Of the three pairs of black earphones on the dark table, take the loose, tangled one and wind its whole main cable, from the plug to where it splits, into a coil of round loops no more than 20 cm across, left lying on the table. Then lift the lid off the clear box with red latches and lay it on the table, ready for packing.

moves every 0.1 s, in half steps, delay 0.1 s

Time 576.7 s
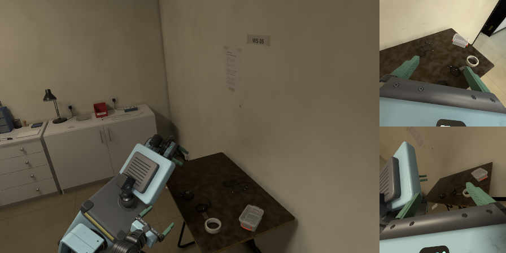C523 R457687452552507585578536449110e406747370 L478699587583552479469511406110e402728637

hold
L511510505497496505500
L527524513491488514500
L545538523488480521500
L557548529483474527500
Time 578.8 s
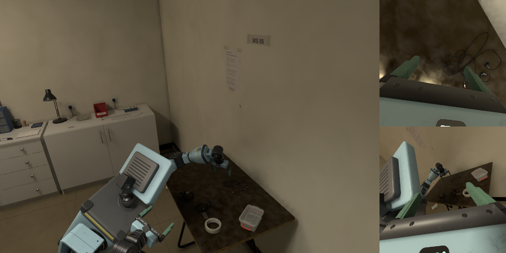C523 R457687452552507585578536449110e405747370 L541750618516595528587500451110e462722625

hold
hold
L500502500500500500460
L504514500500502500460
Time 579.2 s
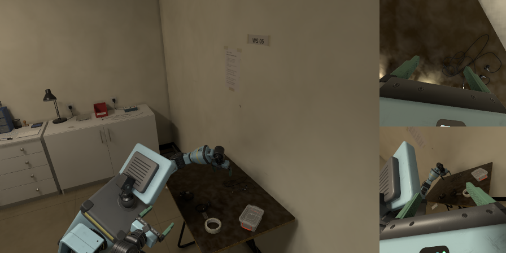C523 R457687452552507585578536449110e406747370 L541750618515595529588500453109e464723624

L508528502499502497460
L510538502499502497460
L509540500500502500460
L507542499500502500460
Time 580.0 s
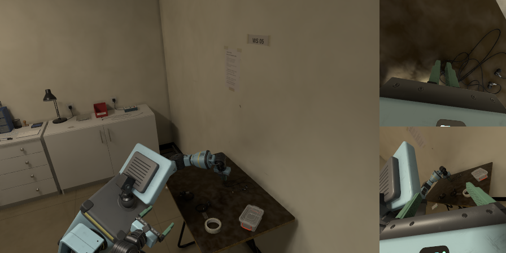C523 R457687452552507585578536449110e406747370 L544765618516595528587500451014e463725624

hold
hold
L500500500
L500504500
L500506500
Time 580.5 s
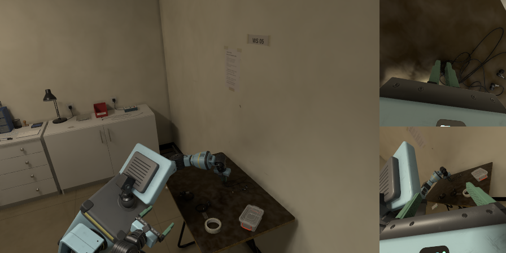C523 R457687452552507585578536449110e406747370 L544766618516595528587500451014e463725625

L500506500
L500506500
L500506500
L500506500
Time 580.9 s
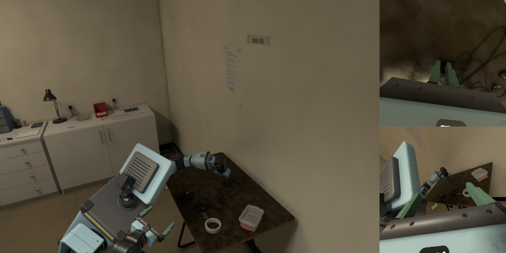C523 R457687452552507585578536449110e406747370 L544767618516595528587500451014e462725625

L500506500
L500500500
hold
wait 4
L500500500500500500487
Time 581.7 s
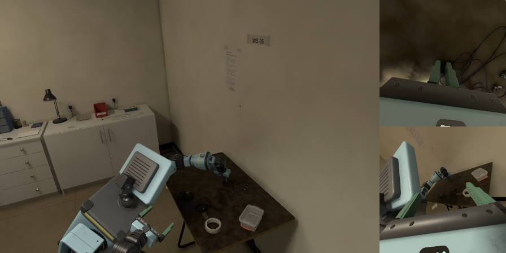C523 R457687452552507585578536449110e406747370 L544768618516595528587500451014e462725625

hold
hold
hold
hold
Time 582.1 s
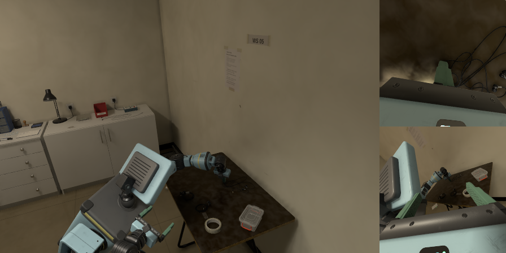C523 R457687452552507585578536449110e406747370 L544768618516595528587500451000e462725625

hold
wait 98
R500498500 L500496500
R499490502e496488498 L500490500e498494499
R497480501e492478498 L500482500e498486499
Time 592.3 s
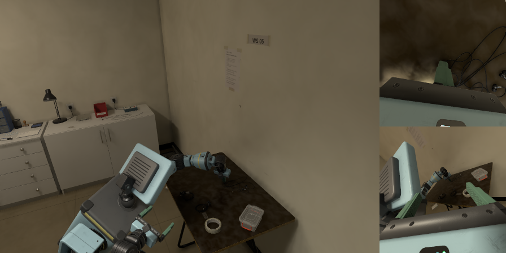C523 R457687452552507585578536449110e406747370 L544767618516595528587500451000e462725625

R497472501e488470501 L499472502e498478499
R498466499e488462503 L500464500e498472499
R500458500e488454501 L498458499498500499500e498468499
R500450500e493450501 L498452499e499468497
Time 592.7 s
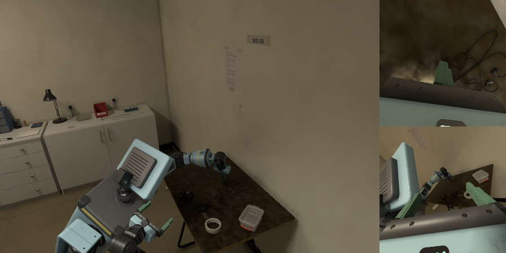C523 R456679452552507585578536449110e404741370 L544760618517595528587499451000e462721624

R500450500e495450502 L499452502e502468496
R500456500e494456504 L500458500e502468496
R500460500e492460503 L501462498e502468496
R500460500e492460503 L500460500e502468496
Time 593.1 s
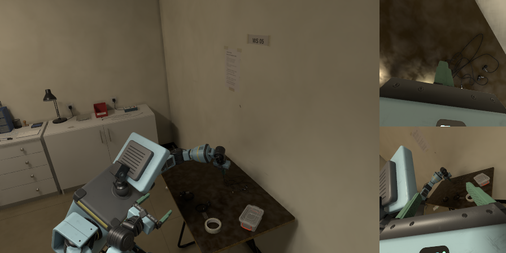C523 R456669452552507585578536449110e402730370 L544750618517595527587499451000e462714624

R500460500499500497500e492458503 L500460500e502466496
R500458500e493458501 L500460500e502466496
R501460498500500500500e495458502 L500460500e502468496
R501464498e495462502 L500462500e502468496
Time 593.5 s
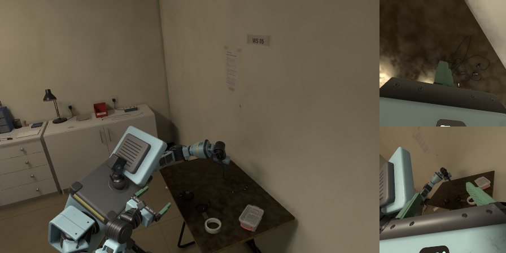C523 R456660452552507585579534449110e401720371 L544741619517595528587499451000e462706623

R500464500e495462502 L500462500e502468496
R500462500e495460502 L500462500e502468496
R500462500e495460502 L500464500e502466496
R500462500e495460502 L500464500e501466498
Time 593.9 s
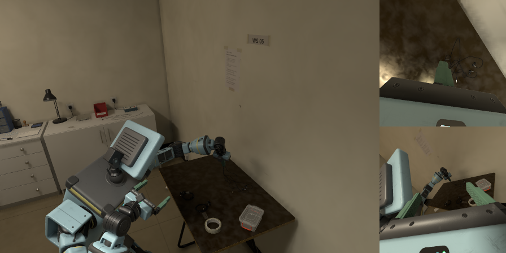C523 R456652452552507585579535449110e400712371 L544732619517595528587499451000e462699622

R500460500e495458502 L500460500e502466496
R500456500e495456502 L501456498e502464496
R500456500e495454502 L501456498e502462496
R500462500e493458501 L500460500e499462497
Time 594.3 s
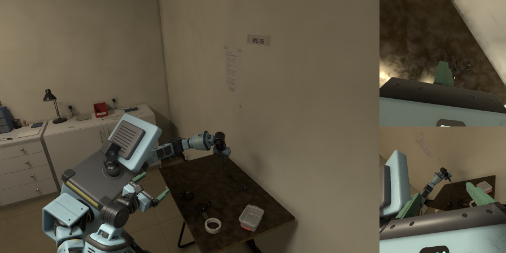C523 R456642452552507585579535449110e399703372 L544723618517595528587498451000e463692621

R500462500e493460501 L499462502e499464497
R500460500e494458504 L500460500e499464497
R500458500e492456503 L500458500e500462496
R500456500e492454503 L500456500e500460496
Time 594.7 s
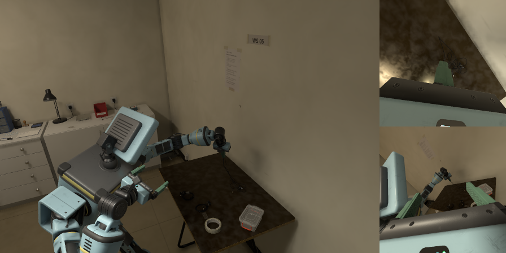C523 R456634453552507585579535449110e397693372 L544714618517595528587498451000e463684621

R500458500e490456502 L500460500e499460497
R500462500e488458503 L500462500e497462497
R500464500e485458504 L500464500e498462495
R501468498e482460505 L498468499e496460494
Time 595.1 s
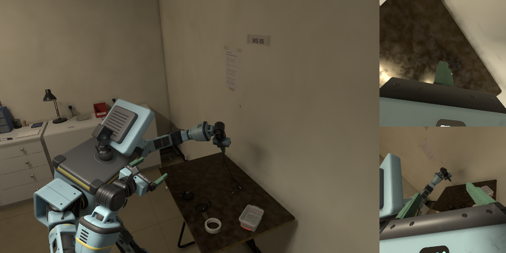C523 R456625453552507585579535449110e395684373 L544705619517595528587498451000e462675620

R503476499e482468505 L498478499e496464494
R503486499e487478505 L500488500e498478495
R504498500501500503500e493492501 L500498500501500503500e503492495
L500502500
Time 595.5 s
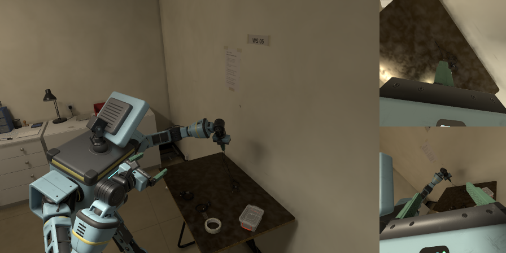C523 R456621452552507585579535449110e392677374 L544701618517595528587499451000e462668619

R500498500 L500498500
hold
hold
hold
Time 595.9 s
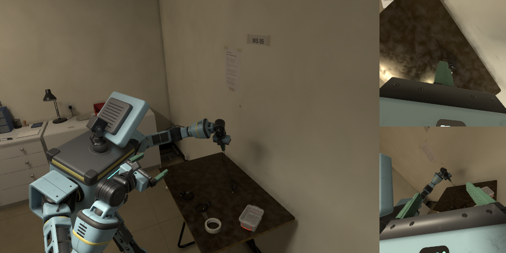C523 R457621452552507585578536449110e391677374 L544702619516595528587500451000e462668618

hold
hold
hold
hold
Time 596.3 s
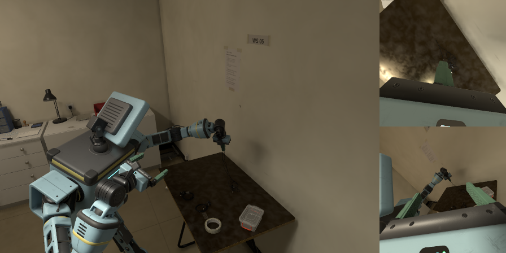C523 R457621452552507585578536449110e391677374 L544702618516595528587500451000e462668618

hold
hold
hold
hold
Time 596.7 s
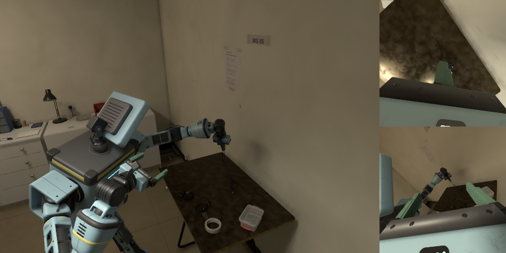C523 R457621452552507585578536449110e391677374 L544701619516595528587500451000e462668618

hold
hold
hold
hold
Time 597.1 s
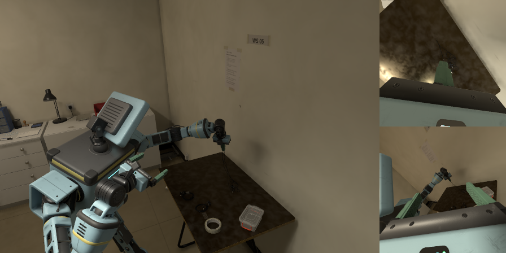C523 R457621452552507585578536449110e391677374 L544701619516595528587500451000e462668618

hold
hold
hold
hold
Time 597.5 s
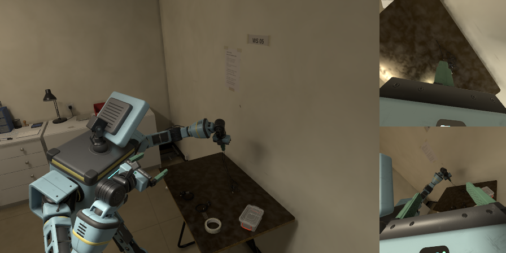C523 R457621452552507585578536449110e391677374 L544701619516595528587500451000e462668618

hold
R500500500500500500490 L498480499506526496500
L498456499514550493500
L494430499522560490500
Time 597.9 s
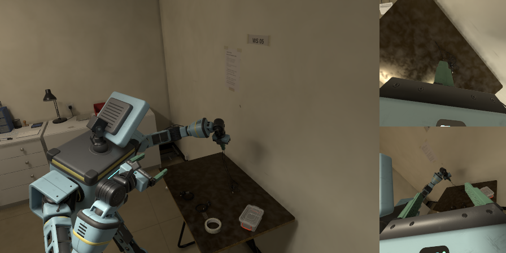C523 R457621452552507585578536449100e391677374 L544699618522593529580500440000e461667620

L493412497526560488500
L491386496533560482500
L489368495537558477500
L485358493541554477500
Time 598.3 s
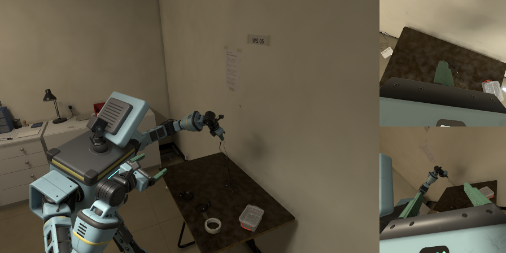C523 R457621452552507585578536449100e391677374 L542677618546582534546511412000e452660628

L484358492548550478500
L484358492552546478500
L482360492556544479500
L478360490558538478500
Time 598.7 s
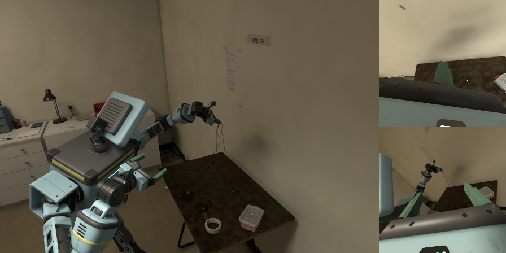C523 R457621452552507585578536449100e391677374 L538647616571558539517540410000e445653633

L476360491562534480500
L475362488566530482500
L473366487565524484500
L469368486567518484500
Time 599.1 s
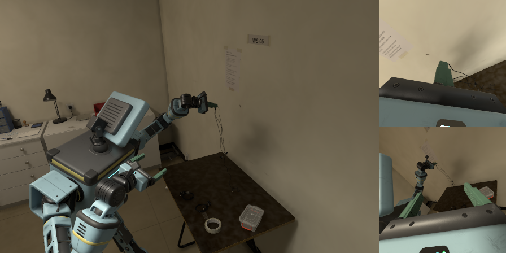C523 R457621452552507585578536449100e391677374 L532616613587528540506576436000e443651634

R501502503 L467366485568514485500
R506516511496502498500 L467366485569510483500
R511536523495502496500 L467368485568506485500e534488478
R516552536494504495500 L470370479570500492500
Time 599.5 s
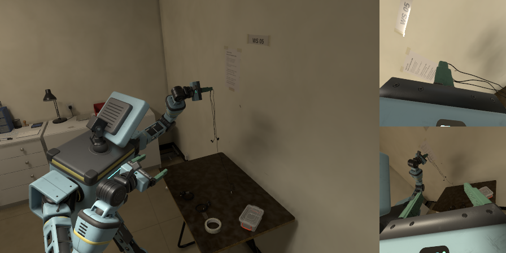C523 R458623454553508585578534448100e392677374 L524587610592496539512597481000e450651630

R520564542493506497500 L469368472568496496500
R523570546491506496500 L471366462566496500500
R522570548492504494500 L472362456565494501500
R519568549492504494500 L472362450564492499500
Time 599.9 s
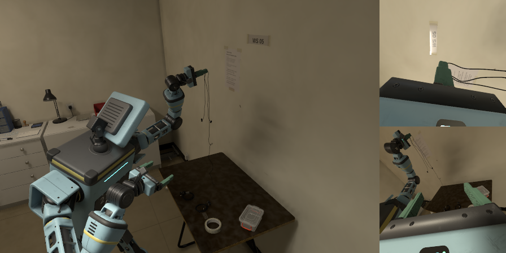C523 R462637464556511582578528443100e392683376 L517558604591476534514594530000e462643619

R522572548491506496500 L474364442565492497500
R522572548489506495500 L475366435563492496500
R522570548490506493500 L475370429562492495500
R522570548492504494500 L477386421561494497500
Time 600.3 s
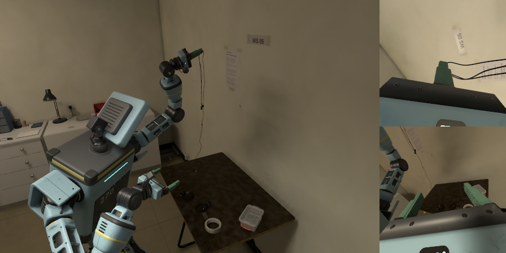C523 R467653474560514579576521439100e395690381 L511528592588460526511570570000e467625605

R522570548491504496500 L478406413556496497500
R522570548491506496500 L481430408534508498500
R523570546492506494500 L483454404512520499500
R525572547492506494500 L484476400502526501500
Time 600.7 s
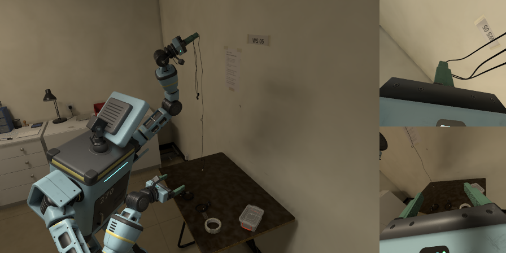C523 R471668485563517576575514435100e398699390 L505509573587453511513544589000e465609594

R522570548491506496500 L485494403500528500500
R522570548491506496500 L486502406500528500500
R521566545491504496500e502534543 L487502408500526500500
R521560540491504496500e502528538 L487500413500526500500
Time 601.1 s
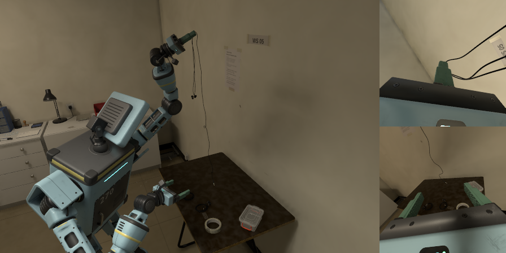C523 R476683495567519572572506431100e399709401 L502508553588453493531544585000e465605585

R516554536494504495500e500526538 L489500418500524500500
R513544530495504496500 L491500428500520500500
R511534525495502497500 L492500437500518500500
R508518512 L492500446500516500500
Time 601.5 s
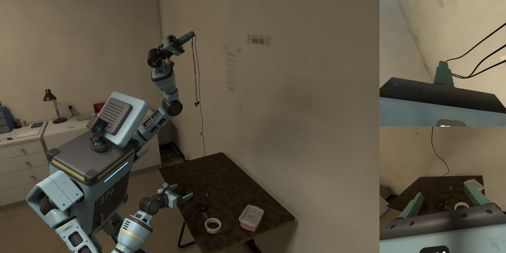C523 R480694503569520569571500429100e399715409 L500508535585453478544544578000e467604578

R501508503 L494502451500514500500
R498502499 L494500460500512500500
L495500467500510500500
L497500479500506500500
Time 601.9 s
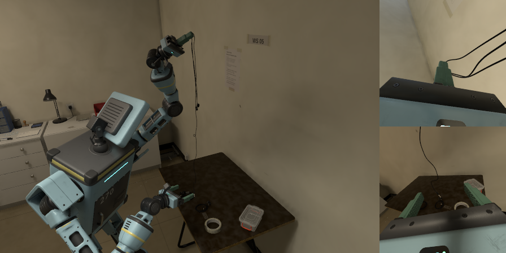C523 R480696504569521569571500429100e399716410 L498508525583453470552544573000e467603573

L499500484500504500500
hold
hold
L500500500
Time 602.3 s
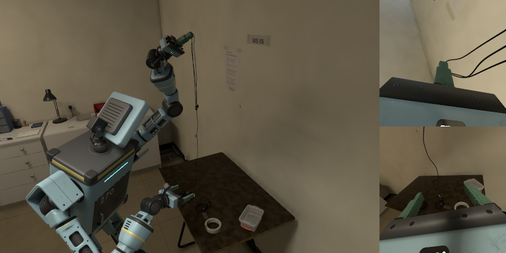C523 R480696504569521569571500429100e399716410 L498508522582453468554544572000e468603572

hold
hold
hold
hold
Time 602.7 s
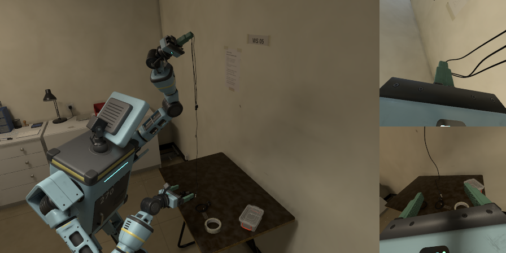C523 R480696504569521569571500429100e399716410 L498508522582453468554544572000e468603571

hold
hold
hold
hold
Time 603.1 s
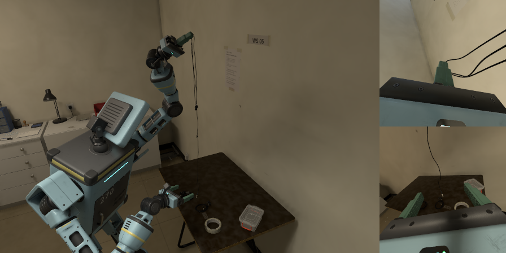C523 R480696504569521569571500429100e399716410 L498508522582453468554544572000e468603571

hold
hold
hold
hold
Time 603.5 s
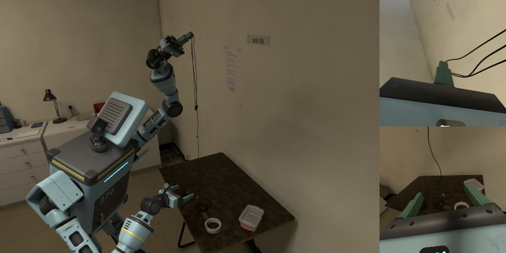C523 R480696504569521569571500429100e399716410 L498508522582453468554544572000e468603571

hold
hold
hold
hold
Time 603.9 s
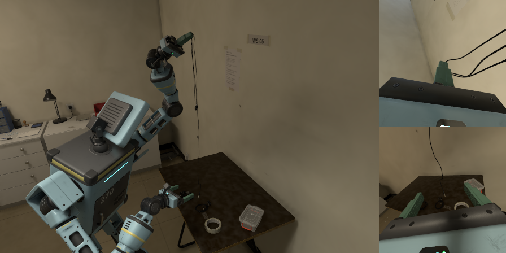C523 R480696504569521569571500429100e399716410 L498508522582453468554544572000e468603571

hold
hold
hold
hold
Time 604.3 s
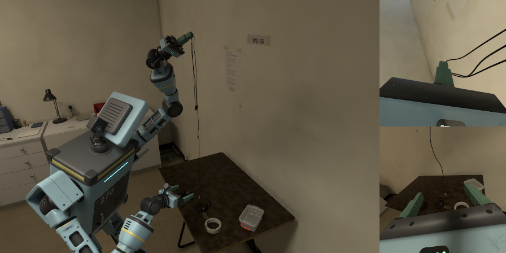C523 R480696504569521569571500429100e399716410 L498508522582453468554544572000e468603571

hold
hold
hold
hold
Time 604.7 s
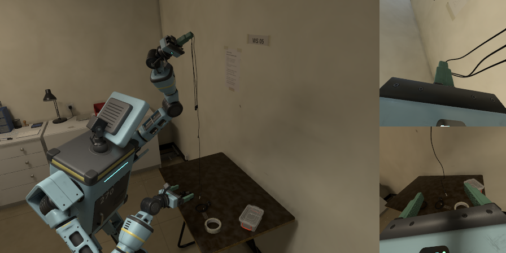C523 R480696504569521569571500429100e399716410 L498508522582453468554544572000e468603571

hold
hold
hold
hold
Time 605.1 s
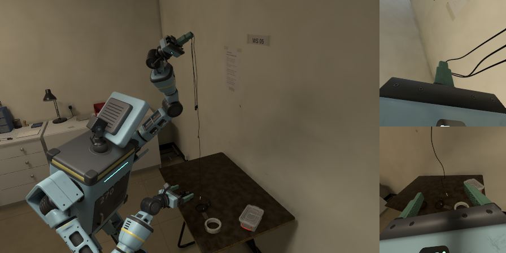C523 R480696504569521569571500429100e399716410 L498508522582453468554544572000e468603571

hold
hold
hold
hold
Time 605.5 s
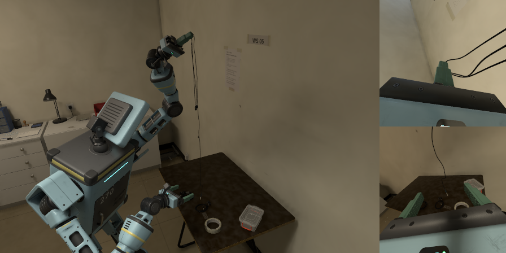C523 R480696504569521569571500429100e399716410 L498508522582453468554544572000e468603571

hold
hold
hold
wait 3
R511516509500502500500
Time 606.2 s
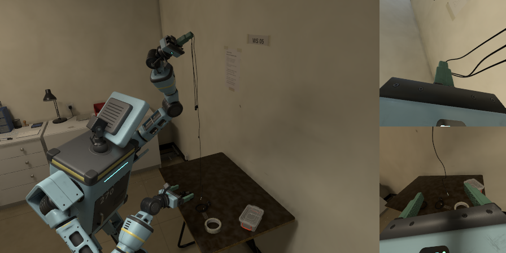C523 R480696504569521569571500429100e399716410 L498508522582453468554544572000e468603571

R521534521
R530548529
R538556533
R541562536
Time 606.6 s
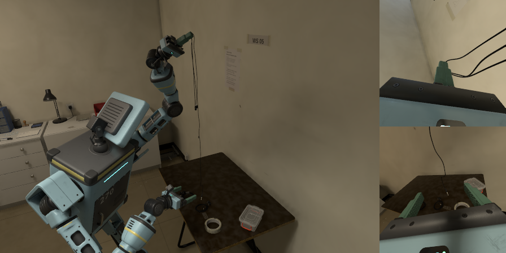C523 R484702508570521569570500429100e399718415 L498508522582453468554544572000e468603571

R542560539
R548550544e526496545
R552540550e537488550
R554526551e539482553
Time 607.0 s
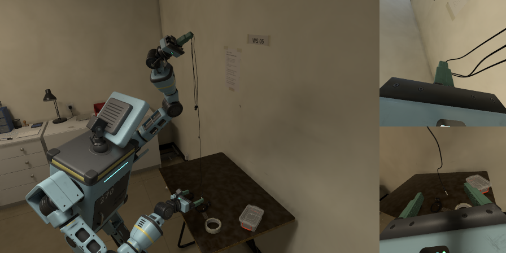C523 R494715517570521569570500429100e403719424 L498508522582453468554544572000e468603571

R550518549e537480552
R544510542e534478546
R536512536e527478541
R530508527e523480532
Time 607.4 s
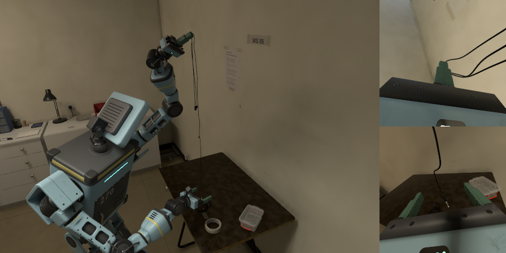C523 R505720527569521569570500429100e412714436 L498508522582453468554544572000e468603571

R523506522e517484525
Re509492515
R503500503 Le503502495
hold
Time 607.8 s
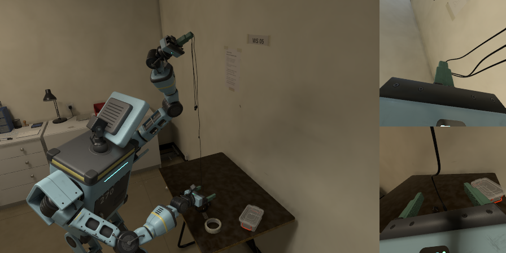C523 R509721532570521569570499429100e415711441 L498508523582453468554544572000e468603572

hold
hold
hold
R498502499502500501460
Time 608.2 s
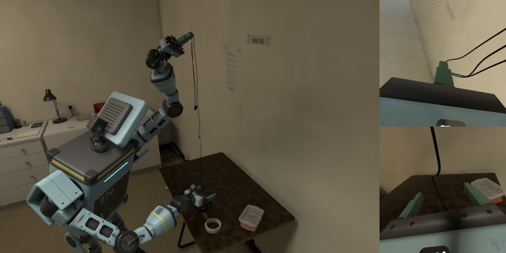C523 R509721532570521569570500429100e415711441 L498508522582453468554544572000e468603571

R499502497502500501460
R498502499500500500460
R500500500500500500460
R500500500500500500460
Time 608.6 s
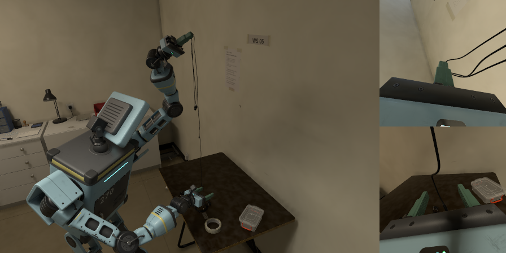C523 R509721532570521569570500429065e415711441 L498508522582453468554544572000e468603571

R500500500500500500460
R500500500500500500464
hold
hold
